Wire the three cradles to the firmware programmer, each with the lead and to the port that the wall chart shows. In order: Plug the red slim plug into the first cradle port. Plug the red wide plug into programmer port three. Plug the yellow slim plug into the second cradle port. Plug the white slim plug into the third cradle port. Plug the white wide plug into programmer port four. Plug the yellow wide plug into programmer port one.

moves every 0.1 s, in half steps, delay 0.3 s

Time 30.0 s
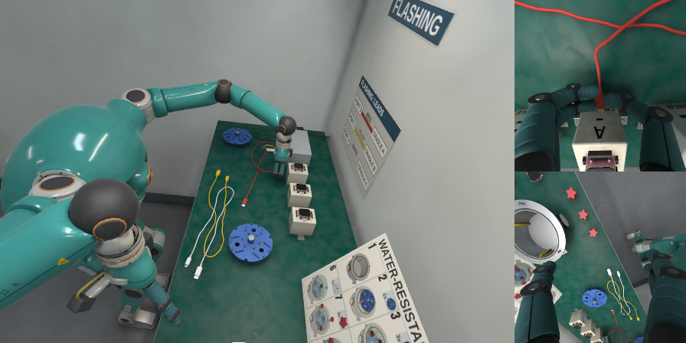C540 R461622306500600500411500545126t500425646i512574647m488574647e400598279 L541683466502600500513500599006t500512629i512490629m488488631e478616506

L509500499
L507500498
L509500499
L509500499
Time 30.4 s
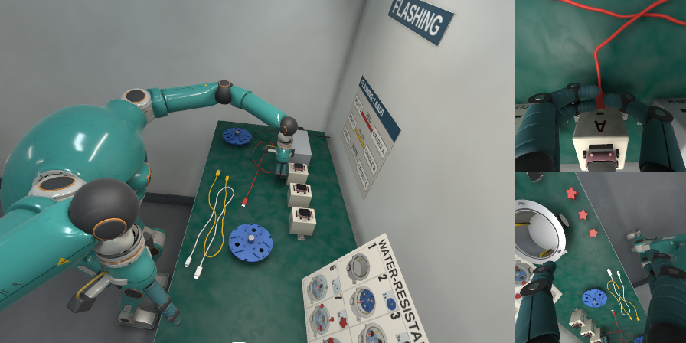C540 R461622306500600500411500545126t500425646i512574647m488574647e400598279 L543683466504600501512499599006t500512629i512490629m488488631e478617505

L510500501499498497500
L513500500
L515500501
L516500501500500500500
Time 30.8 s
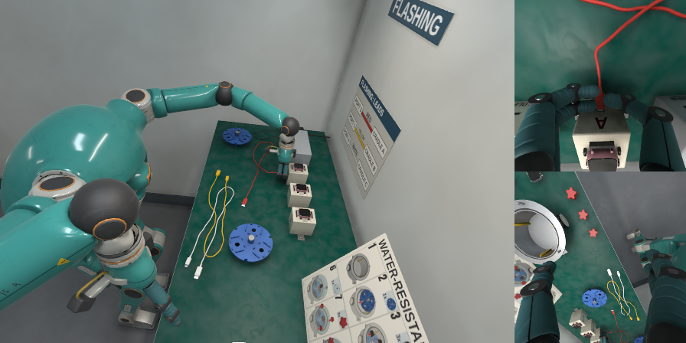C540 R461622306500600500411500545126t500425646i512574647m488574647e400598279 L545683465504600501512499599006t500512629i512491629m488488631e479617503

L517500499
L519500500
hold
hold
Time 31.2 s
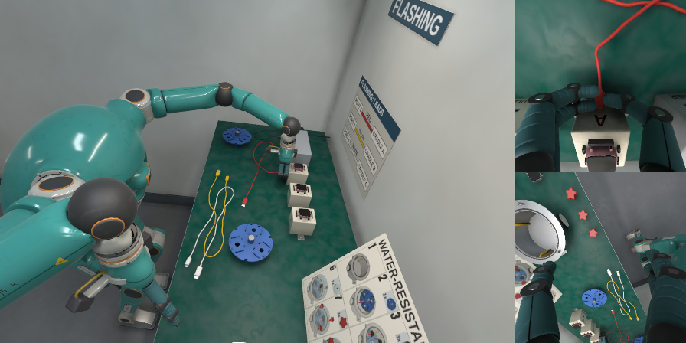C540 R460622306500600500411500545126t500425646i512574647m488574647e400598279 L546683465504600501512499599006t500512629i512491629m488488631e479618502

hold
L506500500
L504500501
L502500501
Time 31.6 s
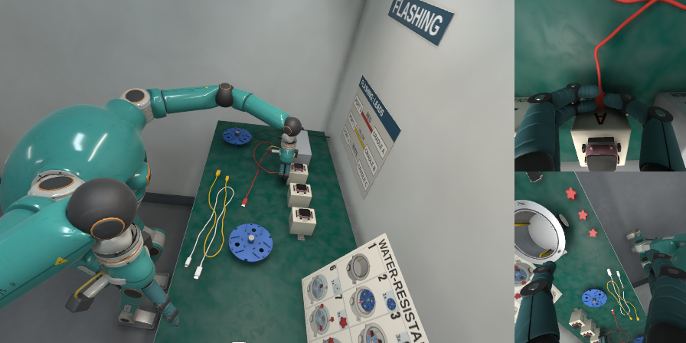C540 R460622306500600500411500545126t500425646i512574647m488574647e400598279 L547683465504600501512499599006t500512629i512491629m488488631e480618501

hold
L500500500
hold
hold
hold
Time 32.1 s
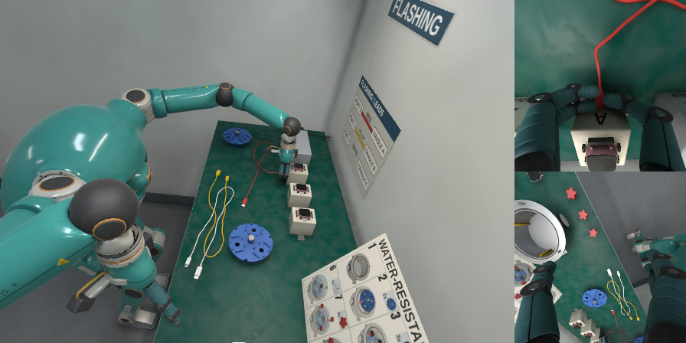C540 R461622306500600500411500545126t500425646i512574647m488574647e400598279 L547683465505600501512499599006t500512629i512491629m488488631e480618502

hold
L498500499
hold
L496500501
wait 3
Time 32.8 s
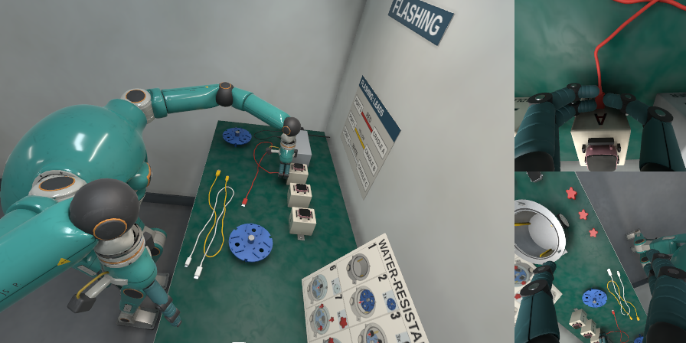C540 R461622306500600500411500545126t500425646i512574647m488574647e400598279 L546683465505600500512499599006t500512629i512491629m488488631e479618502

hold
L500500500t500490494i500506497m500510494
L503500499t500500498i500496500m500500498
L503498499t500511501i500487501m500488499e502490494
L500492500t500517502i500484501m500485499e501486498
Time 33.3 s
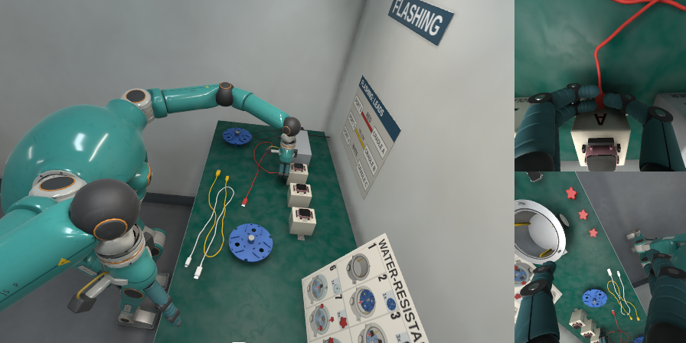C540 R461622306500600500411500545126t500425646i512574647m488574647e400598279 L546683465505600500512499599006t500512629i512491629m488488631e479618503

L496476501t500517501i500484501m500484500e496486507
L488462498t500509500i500491501
L477454492500506500500t500502499m500496500
L471452486500514500500
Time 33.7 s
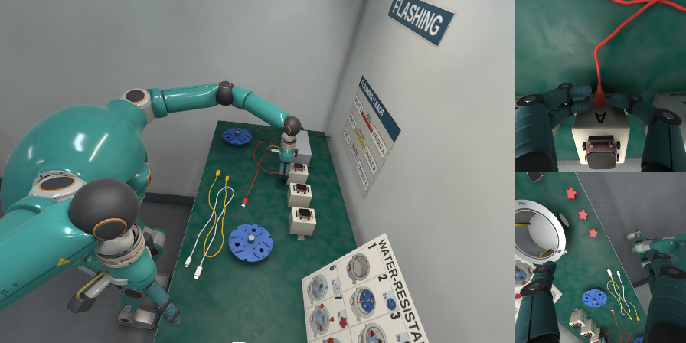C540 R461622306500600500411500545126t500425646i512574647m488574647e400598279 L546681465504600501512499599029t500524630i512479630m488478630e480616502

L471466480500524500500m500501500
L471482478501532503500
L472490476501536503500
L473494474499536502500
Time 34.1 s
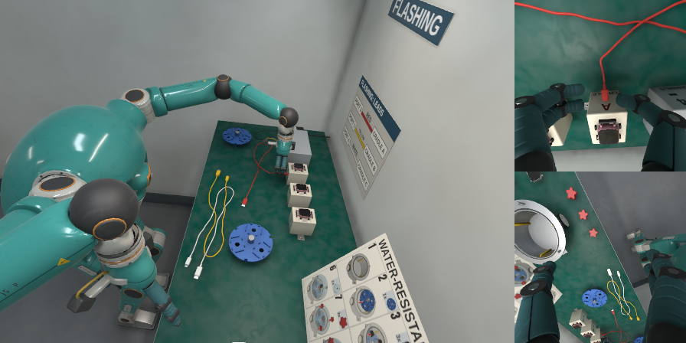C540 R461622306500600500411500545126t500425646i512574647m488574647e400598279 L541672463505600500519499598040t500529629i512472631m488471630e478611505

L473498474499536502500
L473500474499536502500e497492501
L473500474499536502500
L473500472499536502500
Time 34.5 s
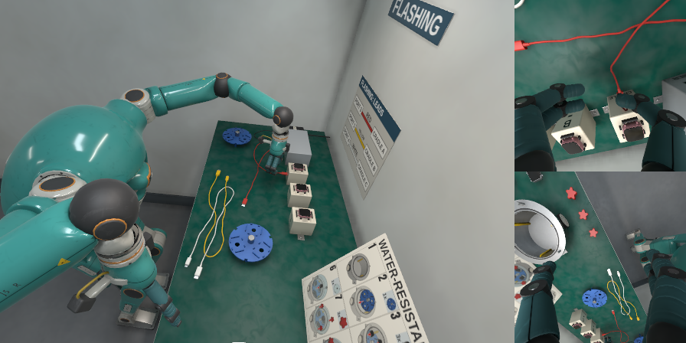C540 R461622306500600500411500545126t500425646i512574647m488574647e400598279 L535670457504600500545499589040t500529629i512472631m488472630e477610507

L473502472499536502500
L473500474500536500500
L473500474500536500500
L473500474499536502500
